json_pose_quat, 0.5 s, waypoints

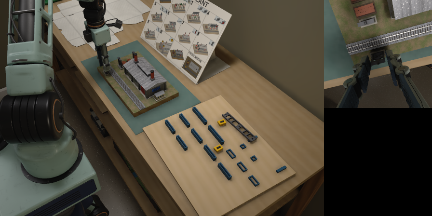R 365 441 76, 0 0 -100, -2 -100 0, 32. Base. Camera 22 -524 871, 37 58 -73, 83 -55 -2
{"arm": {"position": [0.365, 0.441, 0.076], "rotation": [0.000, -1.000, 0.009, 0.000], "gripper": 0.032}, "base": [0.000, 0.000, 0.000]}

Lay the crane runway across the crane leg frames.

{"arm": {"position": [0.369, 0.433, 0.111], "rotation": [-0.001, -1.000, 0.009, -0.001], "gripper": 0.035}, "base": [0.000, 0.001, 0.000]}
